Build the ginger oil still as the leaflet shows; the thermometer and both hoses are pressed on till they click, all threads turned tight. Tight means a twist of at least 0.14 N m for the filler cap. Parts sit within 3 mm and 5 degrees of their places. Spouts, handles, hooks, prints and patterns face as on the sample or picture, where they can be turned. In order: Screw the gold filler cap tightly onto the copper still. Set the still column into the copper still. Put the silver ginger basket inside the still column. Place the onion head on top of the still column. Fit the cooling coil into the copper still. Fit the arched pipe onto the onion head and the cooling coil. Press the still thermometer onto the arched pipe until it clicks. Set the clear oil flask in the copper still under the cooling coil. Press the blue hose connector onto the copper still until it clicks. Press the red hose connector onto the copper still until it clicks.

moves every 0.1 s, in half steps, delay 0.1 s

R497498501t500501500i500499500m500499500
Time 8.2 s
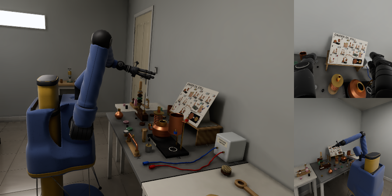C514 R510554653596529507515474405152t500408677i515590678m485590678e431492547

R495508503499498502500t500509500i500491500m500491500e498500499
R491522503496496507500t500512500i500488500m500488500e499500496
R486542506494494513500t500511499i500489499m500489499e502500494
R484558510493490517500t500508499i500490499m500490499e517502493
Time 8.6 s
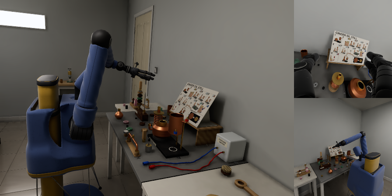C514 R509558653594532508518472406138t500419677i515579679m485579679e430491547

R482574511489488520500t500506500i500489500m500489500e537506491
R480584510488486524500t500506500i500488500m500488500e553512492
R477590512488486525500t500506500i500488500m500488500e559514494
R475590511487484527500t500507500i500488500m500488500e562516497
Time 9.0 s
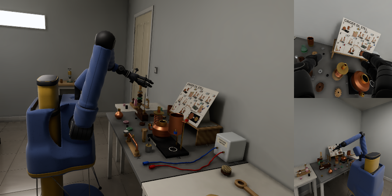C514 R505575655587547513530469410116t500427677i515566678m485566678e436493546

R475590511487484527500t500508500i500488500m500488500e566520498
R477590514488486525500t500509500i500488500m500488500e568524503
R479592514488486525500t500509500i500488500m500488500e569526508
R479590512487486527500t500509500i500488500m500488500e571528508
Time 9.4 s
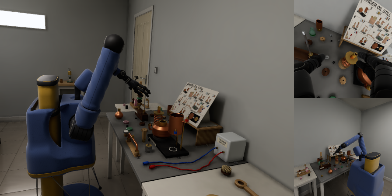C514 R501596658576563517546468417091t500437677i515551678m485551678e449496546

R480582510488486525500t500509500i500488500m500488500e585536509
R482572511489488522500t500510500i500488500m500488500e583538510
R485558508493490517500t500510500i500495500m500495500
R487540506494492511500t500512500i500495500m500495500
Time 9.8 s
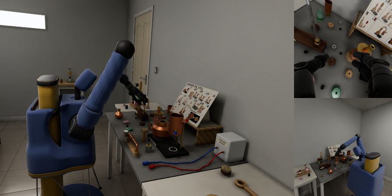C514 R497614660562577517558470425066t500449677i515537678m485537678e465503549

R491520503498496508500t500512500i500496500m500496500
Rt500512500
Rt500505499i500494499m500494499
R497498501t500518495i500484496m500484496
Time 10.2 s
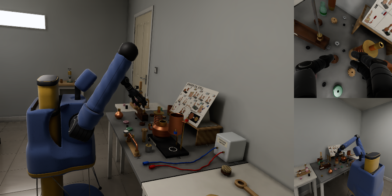C514 R496619660558579517562471427049t500461677i515533678m485533678e470506550

Rt500506499i500497499m500497499
Rt500499501i500505501m500505501
hold
R497496503
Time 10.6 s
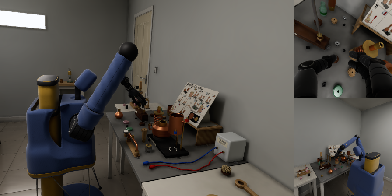C514 R496619660558580517562471427038t500469676i515529677m485529677e470506550

hold
hold
hold
B499503500
B496511500
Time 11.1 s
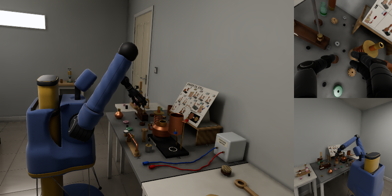C514 R496618661558580517562471427043t500467676i515532678m485532678e470506550

B493522500
B489532500
B486541499
R496498501 B484550499
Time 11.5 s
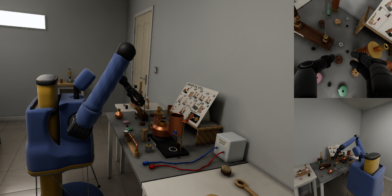C514 R490618668558580518562471427043t500467676i515532678m485532678e464506557

B482556499
B480560500
B479562500
B479563499
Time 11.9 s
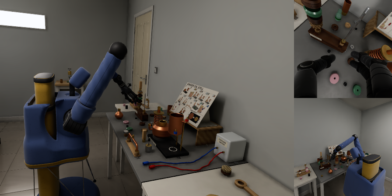C514 R477618684558580517561471427043t500467676i515532678m485532678e449506576

B479562499
B480558500
B482552500
B485545499
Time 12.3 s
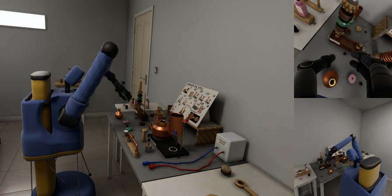C514 R457618709558580517561471426043t500466676i515532678m485532678e432506598

B488536499
B492526500
B495515500
hold
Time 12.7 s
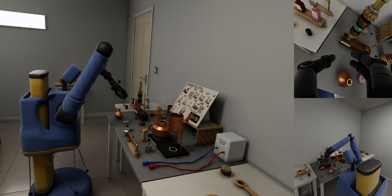C514 R447618722558580517561471426043t500466676i515532678m485532678e421506611

hold
hold
hold
hold
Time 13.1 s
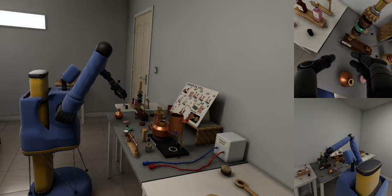C514 R447618722558580517561471426043t500466676i515532678m485532678e420506612

R492500506496498505500
R489504507494494511500
R487508508493490517500
R482512511489486522500
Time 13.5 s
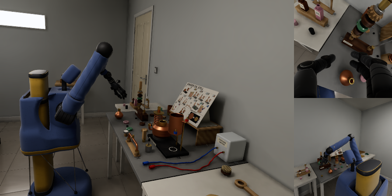C514 R446619723556581516563472427043t500466676i515532678m485532678e422507612

R477514514488484525500
R476514516485482527500
R476514516485482529500
R476516517485484529500
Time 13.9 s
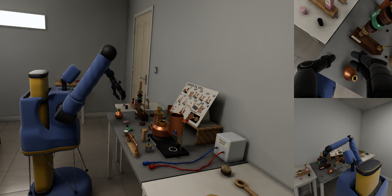C514 R442622725540591515574478437043t500466676i515532678m485532678e429511611

R476518517486484531500e534526519
R476516517487482529500e531526522
R479514514488484525500e530526526
R481512513488486524500e525524527
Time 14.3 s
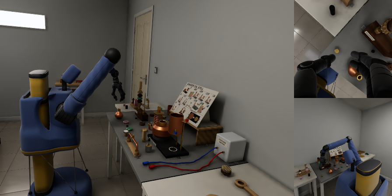C514 R436627729515599507586490450043t500466676i515532678m485532678e436516615

R484510510490490518500
R489506507494494511500
R492502504498498506500
R496500501499498504500
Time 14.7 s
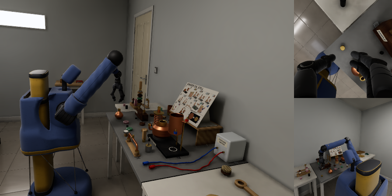C514 R432629731501600500591499458043t500466676i515532678m485532678e439520620

R497498501
hold
hold
hold
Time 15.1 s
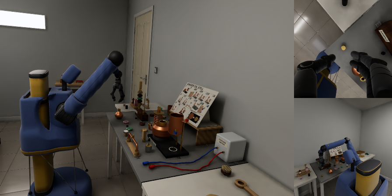C514 R432629731500600500591500459043t500466676i515532678m485532678e440520620

R497518501
R497538501
R499560504
R498574506
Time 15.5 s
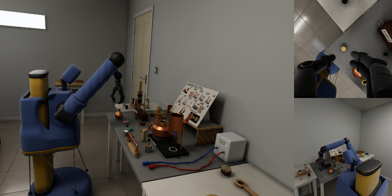C514 R432635731500600500591500459043t500466676i515532678m485532678e442522622

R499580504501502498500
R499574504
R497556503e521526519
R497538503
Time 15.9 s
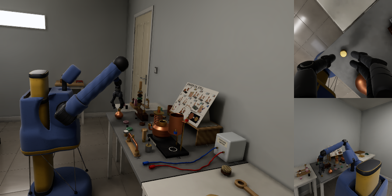C514 R432652732500600500591500458043t500466676i515532678m485532678e449530627

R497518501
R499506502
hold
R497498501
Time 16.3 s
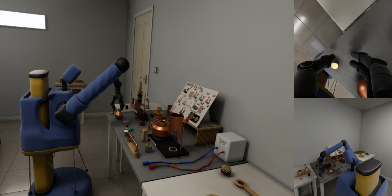C514 R432656732500600500591500458043t500466676i515532678m485532678e451532629

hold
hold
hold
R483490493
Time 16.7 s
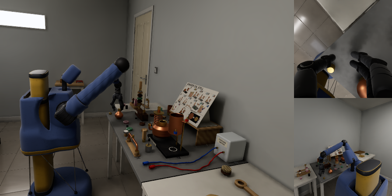C514 R432656732500600500591500458043t500466676i515532678m485532678e451532629

R467484483
R451486476
R443494474
R451504476
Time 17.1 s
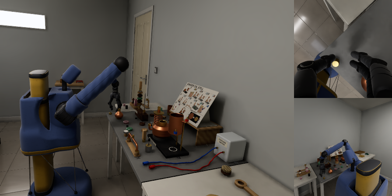C514 R425654728501600500591499458043t500466676i515532678m485532678e450530626

R465508485
R482508492
hold
R496498501499500502500
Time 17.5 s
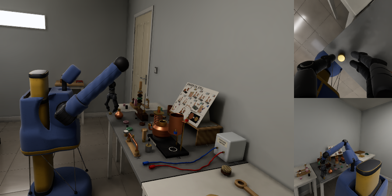C514 R419655725501600500591499458043t500466676i515532678m485532678e450530625

hold
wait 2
R496500499
R492500498
R489500496498498499500
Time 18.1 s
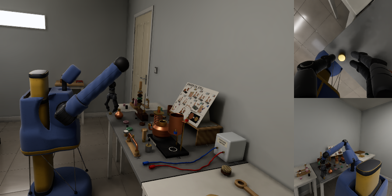C514 R418655725500600500591500458043t500466676i515532678m485532678e451531625

R489502494
R489502494e499498497
R489504494e499498497
R489504496
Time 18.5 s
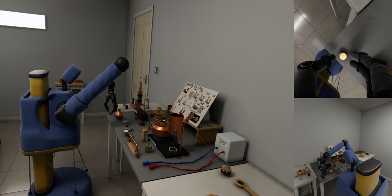C514 R417656723500600499591500459043t500466676i515532678m485532678e450530625

R492506498
R496508501
R497510501
R497510501
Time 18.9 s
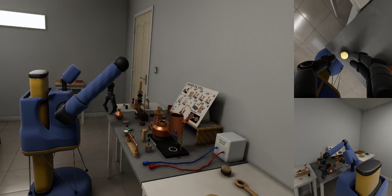C514 R415658723500600499591500459043t500466676i515532678m485532678e450531626

R497510501
R497510501
R498510499
R498510499
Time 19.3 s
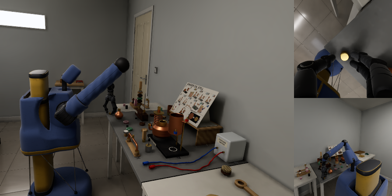C514 R415660723500600499591500459043t500466676i515532678m485532678e451532627

R497510501
R497510501
R497498501
hold
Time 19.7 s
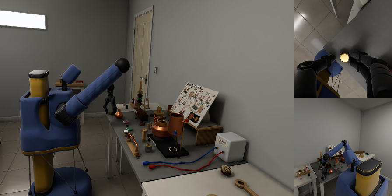C514 R415662723500600499591499459043t500467676i515532677m485532678e452533628

hold
hold
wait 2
R497496501
Rt500504500i500497500m500496500
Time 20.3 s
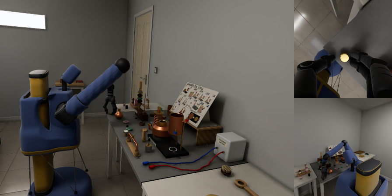C514 R415662723500600499591500459043t500466676i515532678m485532678e452533628

R497496501t500511500i500489500m500489500
Rt500511500i500489500m500489500
Rt500511500i500489500m500489500
Rt500510497i500493498m500493498
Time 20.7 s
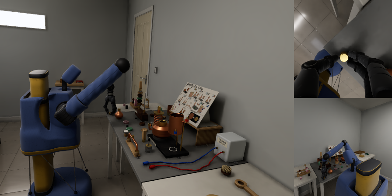C514 R415661723500600499591500459024t500477676i515523678m485523678e452533628

Rt500523490i500482493m500483493
Rt500533481i500472487m500476488
R497490501t500530483m500479490
R497482501t500526487i500472488m500485494
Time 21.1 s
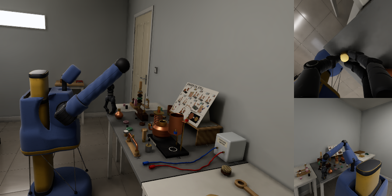C514 R415661723500600499591500459013t500483674i515523678m485513674e452533628

R497472501t500524489i500473489m500487496
R497464501t500525488i500472488m500486495
R499462502
R499466502t500524489i500473489m500487495
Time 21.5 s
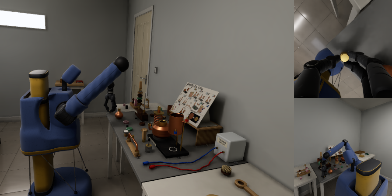C514 R415655723500600499591500459013t500482674i515523678m485513675e450530625

R497474501t500527486i500470487m500485493
R497480501t500530484i500468485m500482492
Rt500532482i500466484m500480491
Rt500532483m500481492
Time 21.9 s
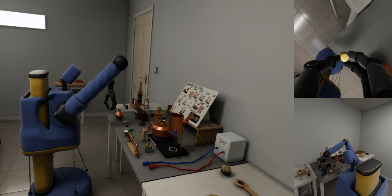C514 R415650723500600499591500459012t500483674i515522678m485513675e448528623

R498498499t500531483i500467485m500482492
Rm500483493
Rt500530484
hold
